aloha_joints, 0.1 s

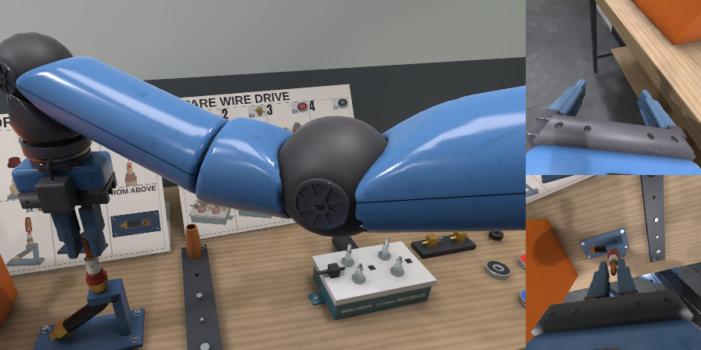R joints -35 64 43 1 -107 -119, 619 161 177, -1 2 -100, -43 -90 -1, 18. L joints 10 -26 121 -33 -48 -139, 411 368 -19, 63 53 -57, 64 -77 0, 94. Torso joints 618. Base. Camera 177 168 479, 74 -48 -47, -54 -84 -1
[0.181, -0.456, 2.109, -0.571, -0.843, -2.425, 1.00, -0.605, 1.126, 0.753, 0.017, -1.875, -2.085, 0.20, 0.618, 0.000, 0.000, 0.000]

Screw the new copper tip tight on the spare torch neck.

[0.181, -0.456, 2.109, -0.571, -0.843, -2.425, 1.00, -0.604, 1.129, 0.746, 0.018, -1.871, -2.088, 0.00, 0.618, 0.000, 0.000, 0.000]
